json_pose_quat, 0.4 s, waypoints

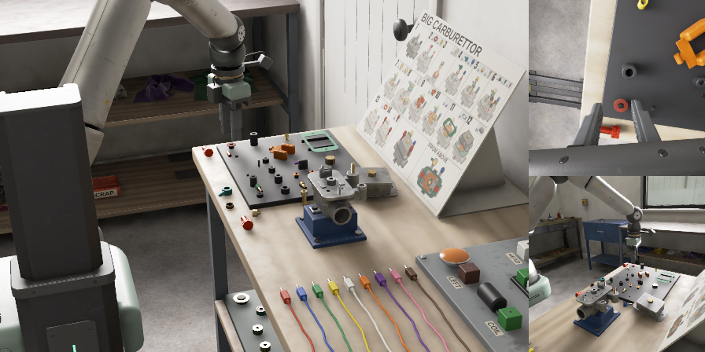R 435 -386 898, 0 0 -100, -97 -26 0, 36. Camera -1285 -23 1649, 87 -22 -44, -26 -96 -3
{"arm": {"position": [0.435, -0.386, 0.898], "rotation": [0.000, 0.793, -0.610, 0.000], "gripper": 0.036}}

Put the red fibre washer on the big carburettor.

{"arm": {"position": [0.429, -0.383, 0.892], "rotation": [0.000, 0.795, -0.606, 0.000]}}
